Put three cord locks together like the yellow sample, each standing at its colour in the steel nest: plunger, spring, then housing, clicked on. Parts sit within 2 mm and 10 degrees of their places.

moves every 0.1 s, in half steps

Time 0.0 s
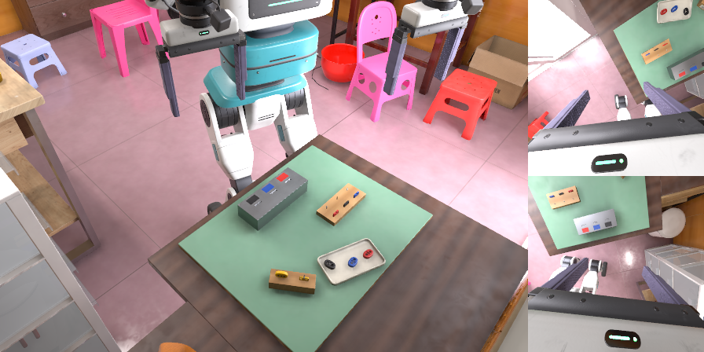C545 R474621423500600500409500458128e409553460 L584623443500600500409500458128e615566511

hold
B501500496
B502500487
B504500474
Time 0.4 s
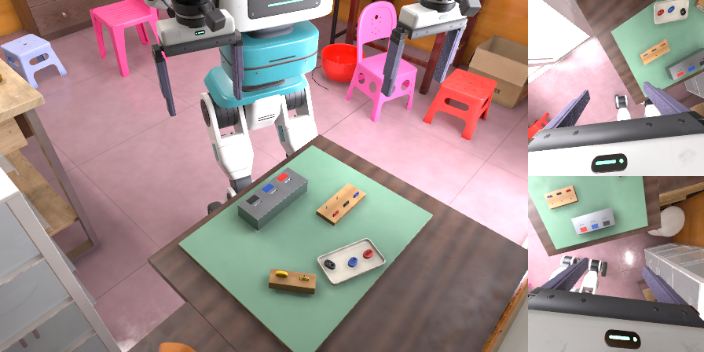C545 R471621423500600500408500461128e407553461 L582623441500600500408500461128e615566509

R498500499 L498500499 B507500460
B509500449
R498502499 L497500497 B510499441
B511499434
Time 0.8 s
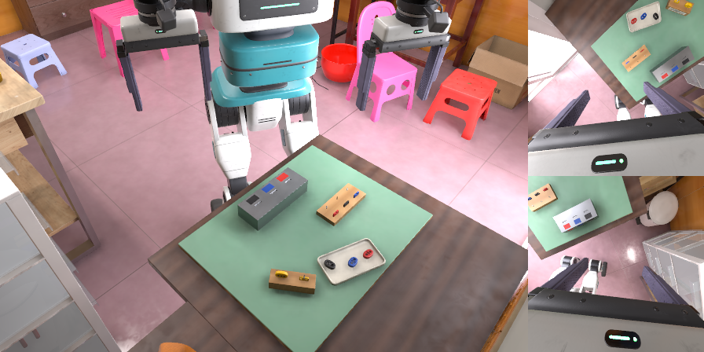C545 R456621425500600500404500474128e397553473 L568623427500600500403500474128e610566489

R497500501 B512499428
B513499426
B513499427
B512499430
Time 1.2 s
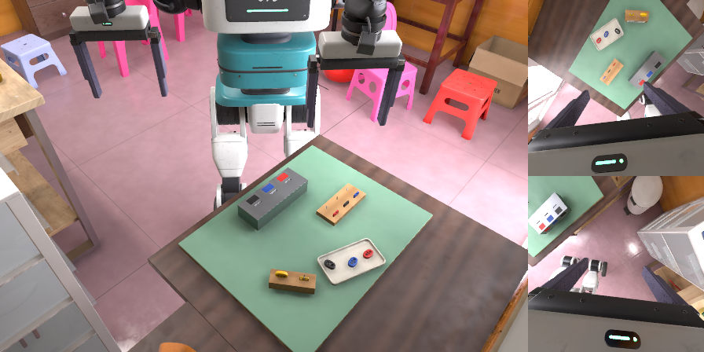C545 R430621434500600500400500499128e386553492 L538623408500600500400500499128e596566460

B511500435
B509500442
B508499451
L502500501 B506499463
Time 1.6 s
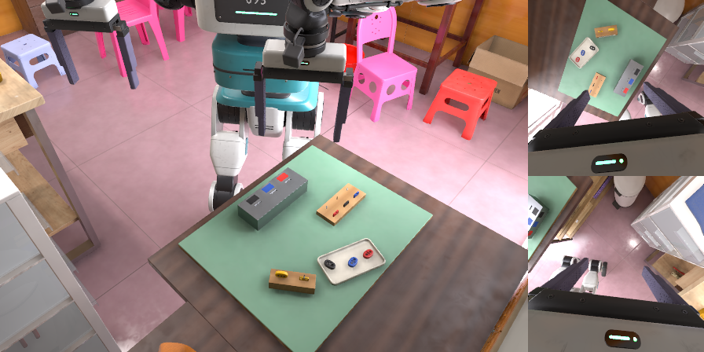C545 R414621444500600500401500516128e380553510 L516622400500600500401500516128e581566440

R501500498 B504500475
B502500488
L504500501
hold
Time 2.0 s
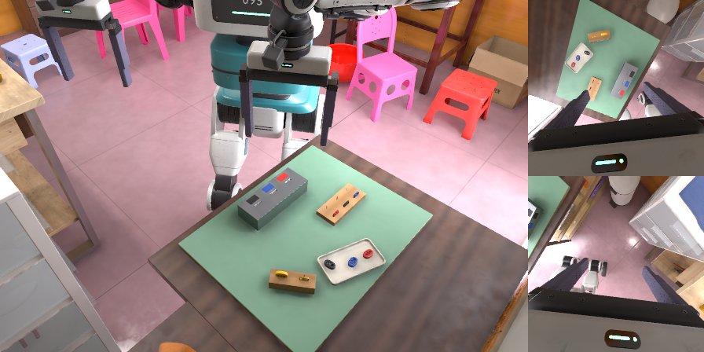C545 R411621446500600500402500519128e379553515 L512623399500600500402500519128e577566435

hold
hold
L510508501500496500500
L525520507500490500460
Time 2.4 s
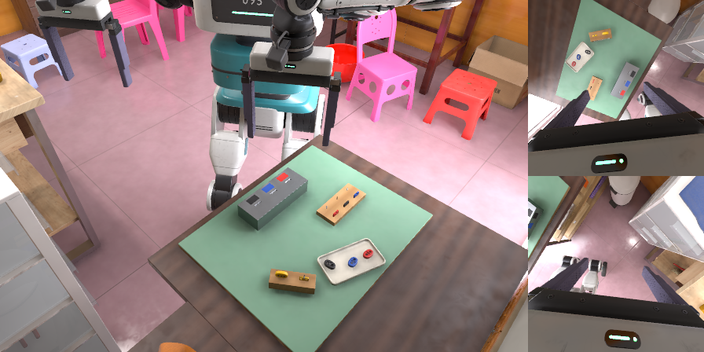C545 R411621446500600500402500519128e379553514 L514624399500600500401500517128e578566436

L547538512500480500460
L563554513500468500460
L577564516500456500460
L582568520500448500460
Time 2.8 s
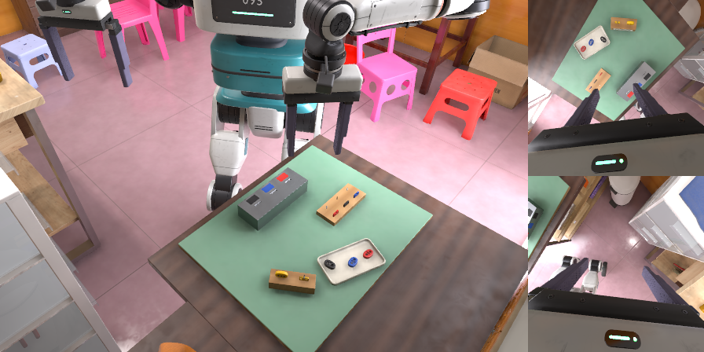C545 R411621446500600500402500519128e379553514 L529636402500600499401500489070e592571439

L580574519500444500460
L574578517502440501468e565528533
L567586515502440501500
L557592513500446500500
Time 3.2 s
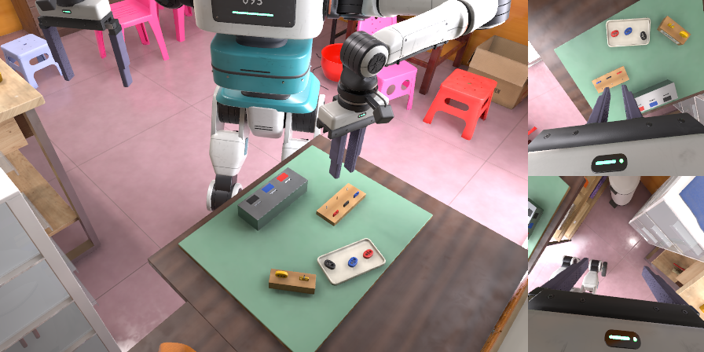C545 R411621446500600500402500519128e379553514 L543652406499600500413499451028e607579446

L541592510501454498500
L525586507501464498500
L512564502500478500500
L504540501500488500500
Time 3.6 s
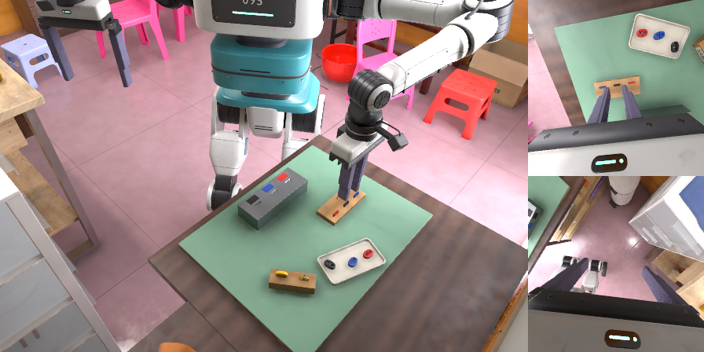C545 R411621446500600500402500519128e379553514 L550671407500600500430500429028e611586447

L500522500
L498512499
L500506500
L500504500
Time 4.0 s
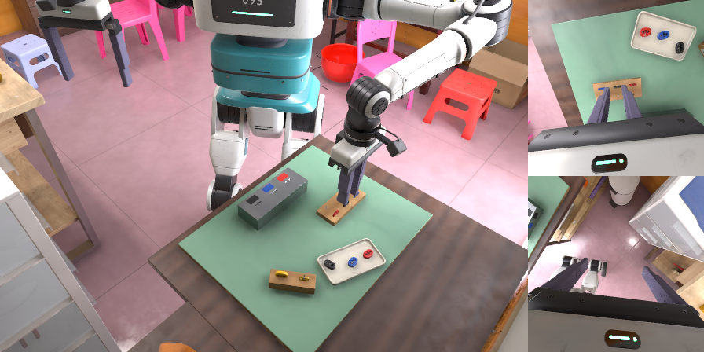C545 R411621446500600500402500519128e379553514 L549674407500600500431500428028e610588446

hold
hold
hold
L501500496
L500504494500502500500
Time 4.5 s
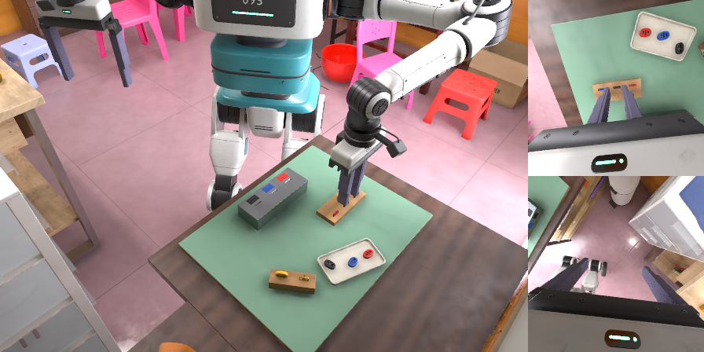C545 R411621446500600500402500519128e379553514 L550674407500600500431500428028e610588446

L499508496
L499510496e495496496
L501514498
L500514500
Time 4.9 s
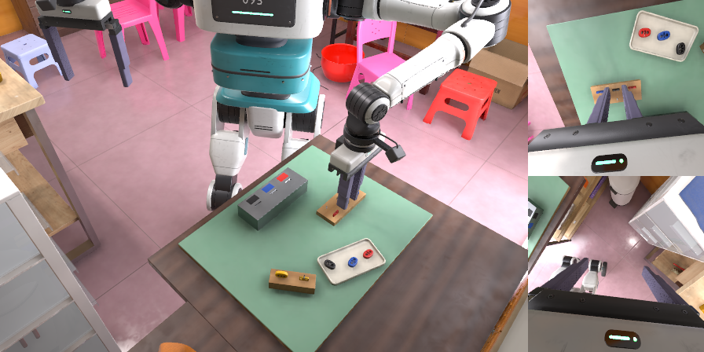C545 R411621446500600500402500519128e379553514 L549677406500600500430500428028e609588446

L500512500
L500508500
hold
L500502500
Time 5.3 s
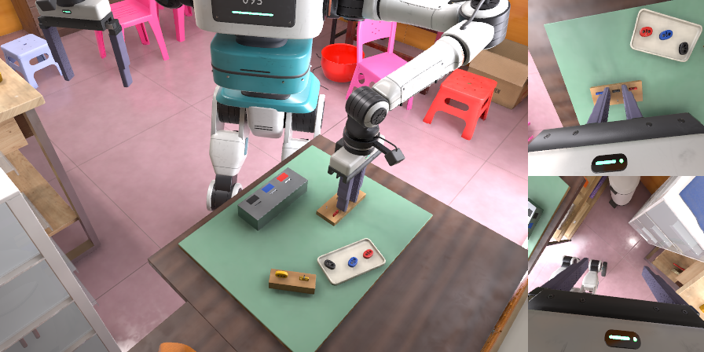C545 R411621446500600500402500519128e379553514 L550678406500600500430500428028e609588445

L500500500500502500483
hold
hold
hold
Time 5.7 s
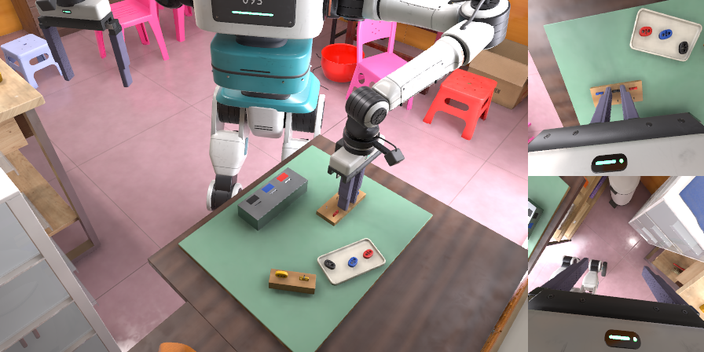C545 R411621446500600500402500519128e379553514 L550678406500600500430500429018e609588445

hold
hold
hold
L498500499499500502492
hold
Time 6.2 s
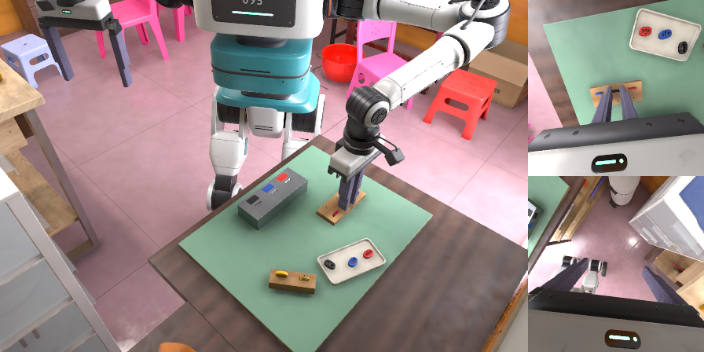C545 R411621446500600500402500519128e379553514 L549678406500600500430500429018e610588445

hold
L502488501
L498474499
L480464497
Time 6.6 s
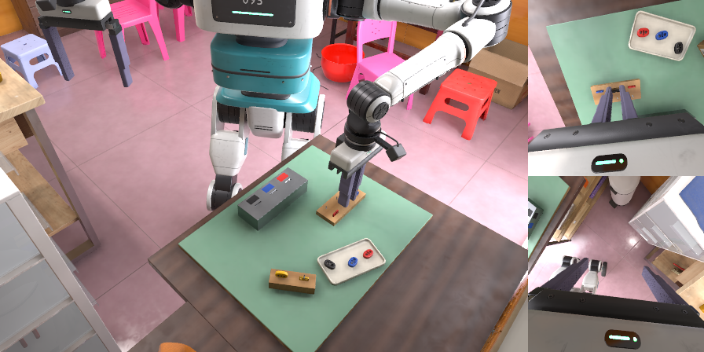C545 R411621446500600500402500519128e379553514 L549675406499600500430499429018e610588446

L459460496
L430462493
L410470492
L398480490e416478454
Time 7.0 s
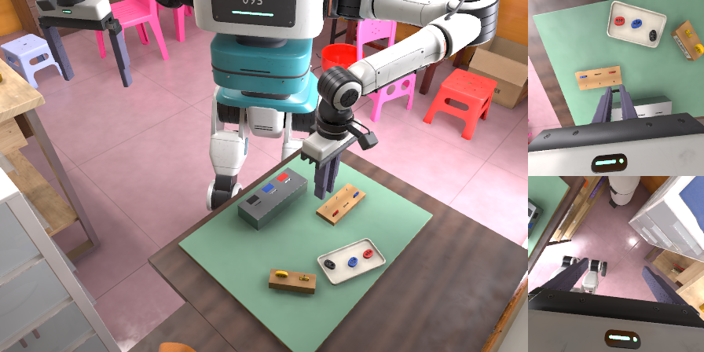C545 R411621446500600500402500519128e379553514 L532667405500600500430500429018e600584439

L395486491
L396486490
L398490490
L406496491
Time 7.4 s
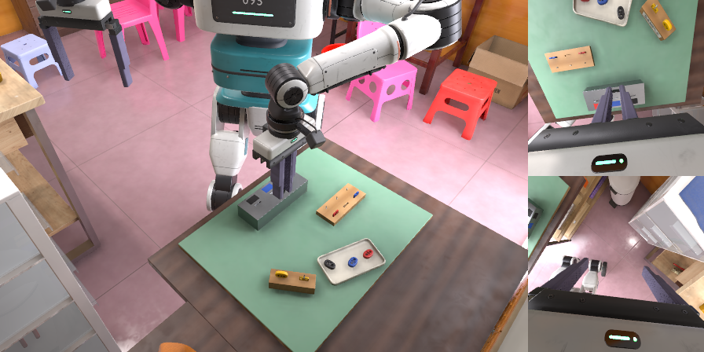C545 R411621446500600500402500519128e379553514 L509664403500600501430500429018e580581431

L420500492
L447508494
L473516497
L490518499
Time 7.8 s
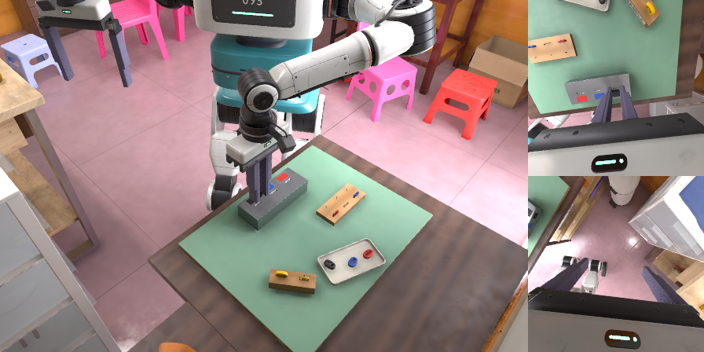C545 R411621446500600500402500519128e379553514 L499667402500600500430500429018e568583428

L498516499
L500514500
L502510501
L502506501
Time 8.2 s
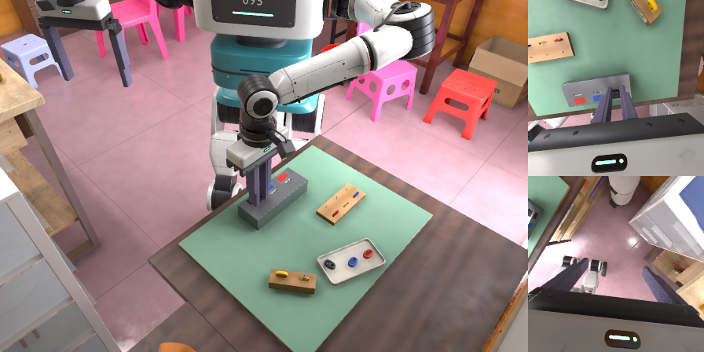C545 R411621446500600500402500519128e379553514 L499669402499600500430500429018e568585428

L500504500
hold
hold
hold
L501500498501498498500
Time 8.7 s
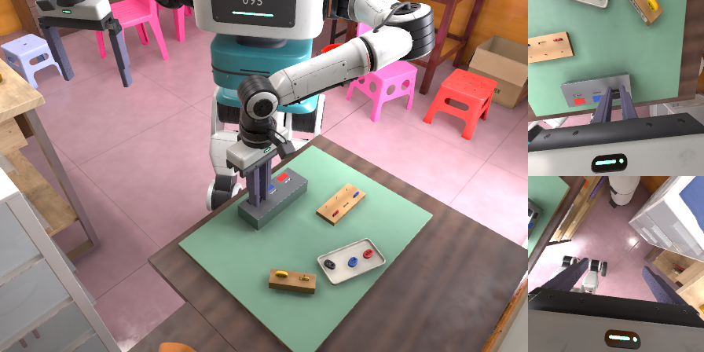C545 R411621446500600500402500519128e379553514 L499670402499600500430500429018e568585428

L499502497
L499506497500498500500
L500508500
L500508500
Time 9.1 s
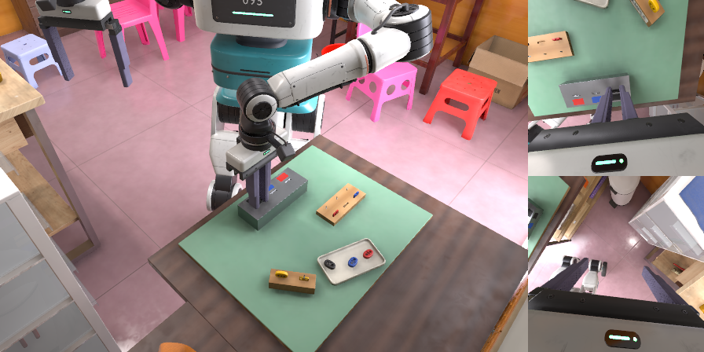C545 R411621446500600500402500519128e379553514 L499671401500600500431500428018e567586428

L500506500
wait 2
L500498500
L500490500
L500486500
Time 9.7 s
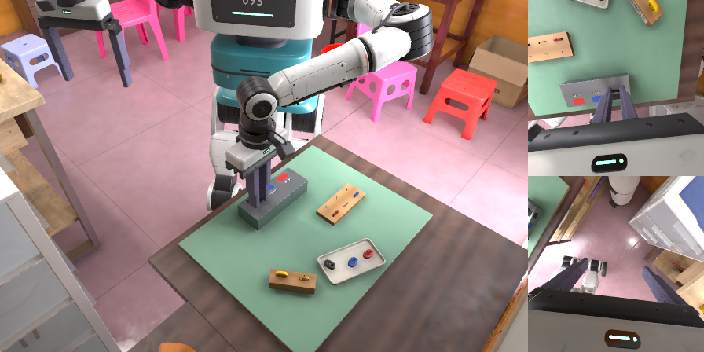C545 R411621446500600500402500519128e379553514 L499669401500600500431500428018e567585428

L500490500
L500498500
L500504500
hold
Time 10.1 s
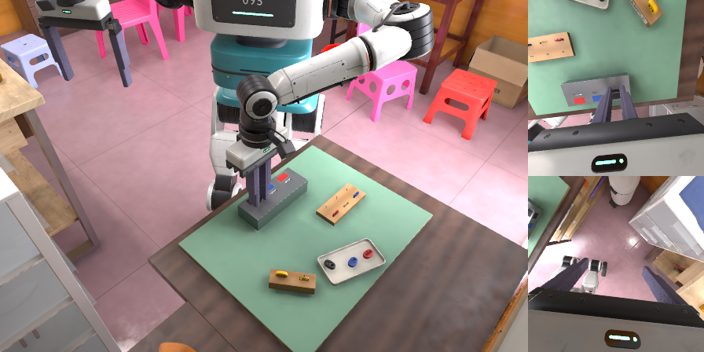C545 R411621446500600500402500519128e379553514 L499669401500600500431500428018e567585428

L500504500
hold
L500502500
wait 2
L500502500500502500500
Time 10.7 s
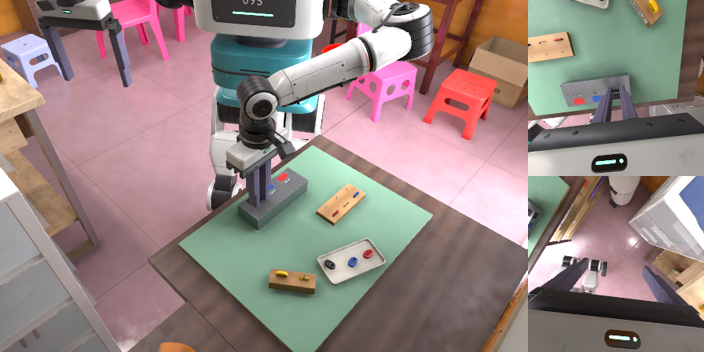C545 R411621446500600500402500519128e379553514 L499670401500600500431500428018e567585428

hold
L500502500
L500504500
L500506500
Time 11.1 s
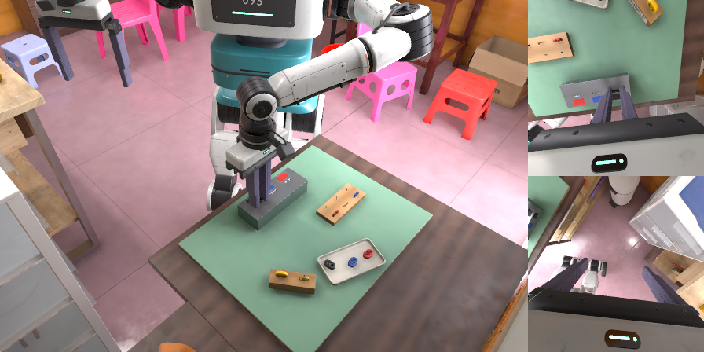C545 R411621446500600500402500519128e379553514 L499670401500600500430500429018e567586428

L500506500
L500506500
L500508500e496494501
Le496494501
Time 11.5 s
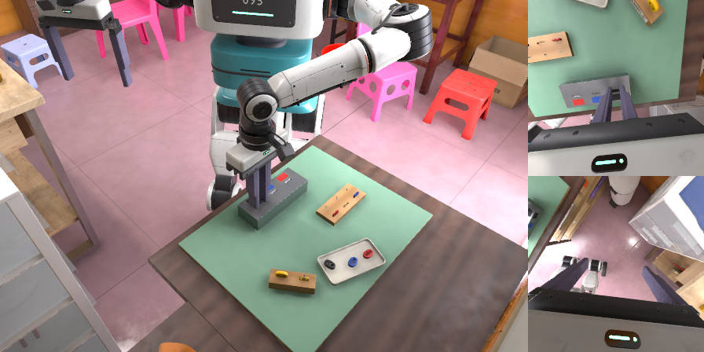C545 R411621446500600500402500519128e379553514 L499671401500600500430500429018e567585428

hold
hold
L500504500
L500502500
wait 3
L499504502
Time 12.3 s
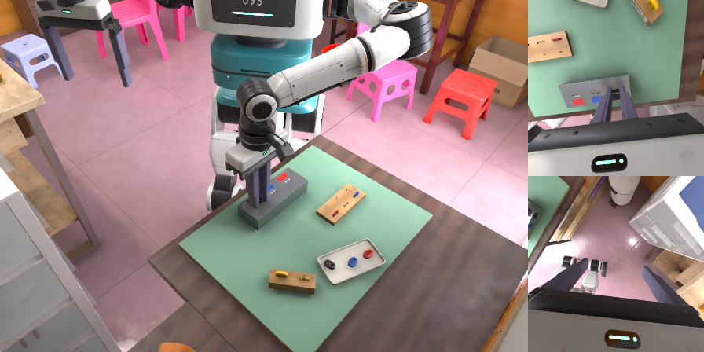C545 R411621446500600500402500519128e379553514 L499671401500600500430500429018e567585428

L499506502
hold
hold
L500506500
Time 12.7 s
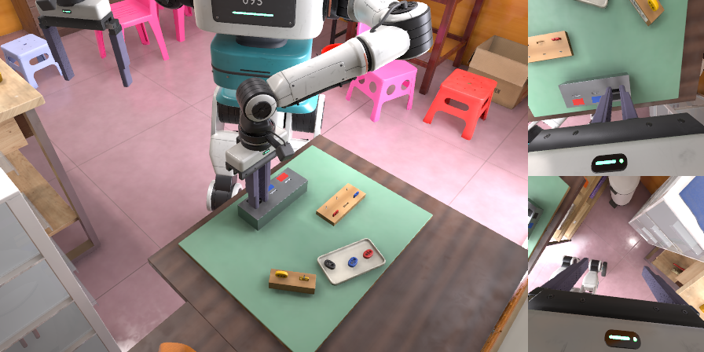C545 R411621446500600500402500519128e379553514 L499671401500600500430500429018e566585428

hold
hold
L500500500
L500496500
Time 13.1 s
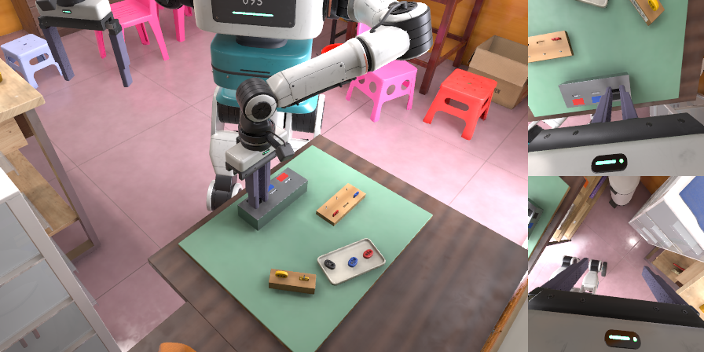C545 R411621446500600500402500519128e379553514 L499671401500600500430500429018e566585428

L500494500
hold
hold
L500502500
hold
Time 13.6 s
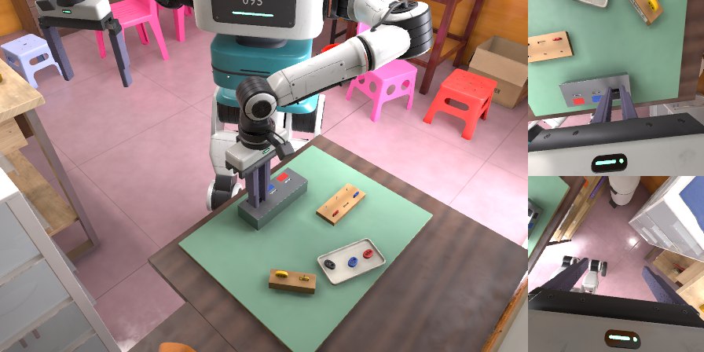C545 R411621446500600500402500519128e379553514 L499670401500600500430500429018e567584428

hold
hold
L497500501
L497502501
hold
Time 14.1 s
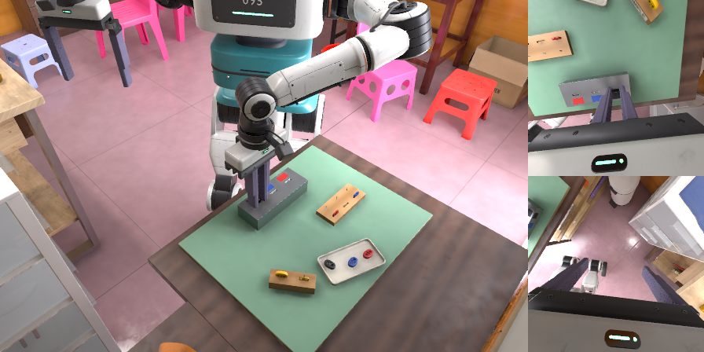C545 R411621446500600500402500519128e379553514 L498671402500600500430500429018e566585428

L500502500
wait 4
L502502501
hold
hold
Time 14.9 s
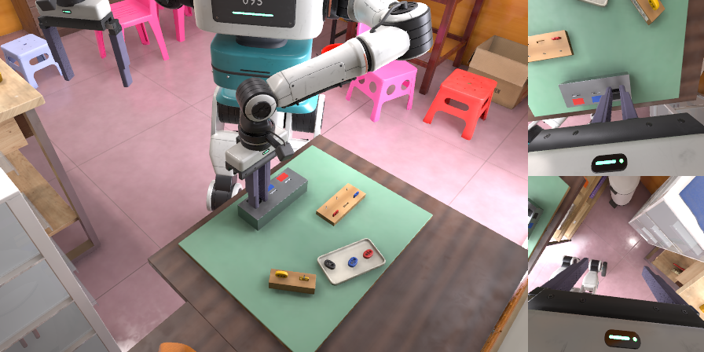C545 R411621446500600500402500519128e379553514 L499671402500600500430500429018e566585428

L500504500
L501504498
hold
L503504499
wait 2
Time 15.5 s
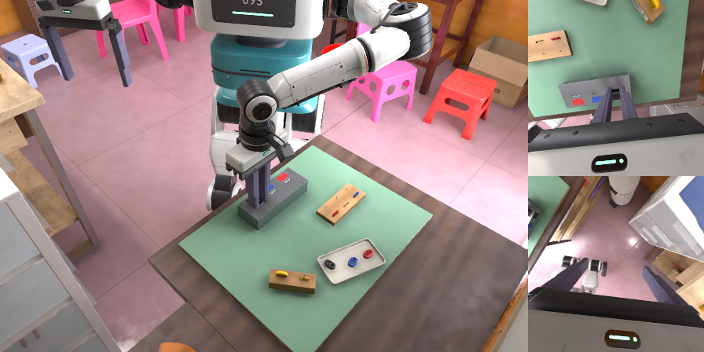C545 R411621446500600500402500519128e379553514 L499671402500600500430500429018e567585428

hold
hold
L503504497
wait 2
L503504499498500499508
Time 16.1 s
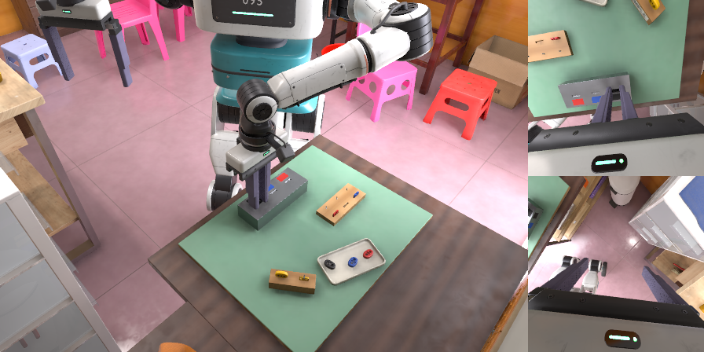C545 R411621446500600500402500519128e379553514 L499671402500600501430500429018e567585428

hold
hold
hold
hold
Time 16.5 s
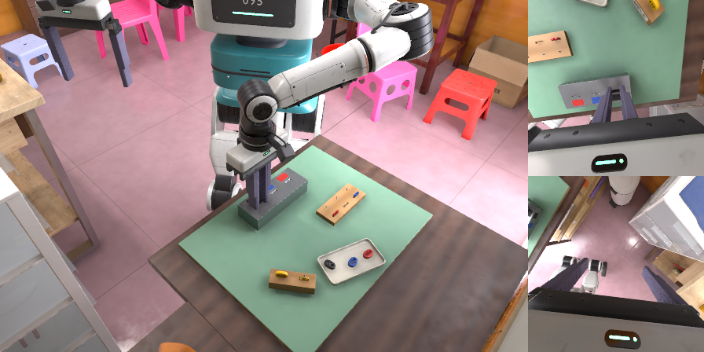C545 R411621446500600500402500519128e379553514 L499672401500600500430499429018e567585428

hold
L501502498501500498510
L501502498501500498507
hold
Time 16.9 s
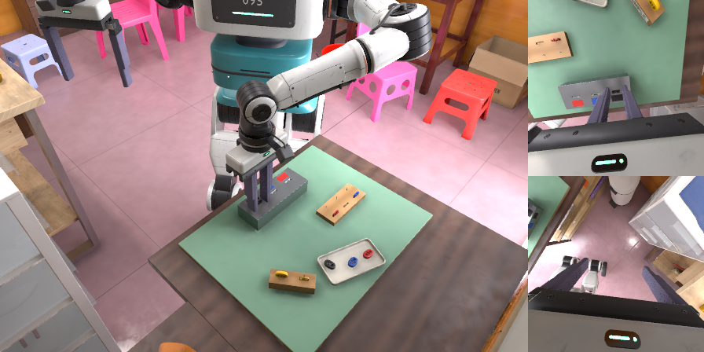C545 R411621446500600500402500519128e379553514 L499672401501600500430500429028e566585428

hold
hold
hold
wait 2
L500488500
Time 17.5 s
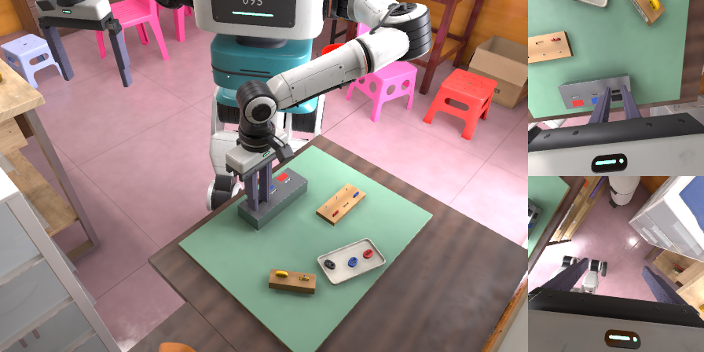C545 R411621446500600500402500519128e379553514 L499672401501600500430500429025e566585428

L504476501499500502489
L521470505
L544470509
L570480511
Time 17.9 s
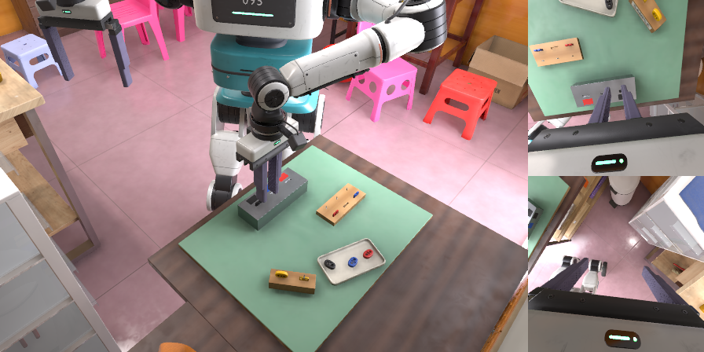C545 R411621446500600500402500519128e379553514 L506665402499600499430499429016e573582429

L590494514
L602504516503500499500
L602510516
L602516518e584508539
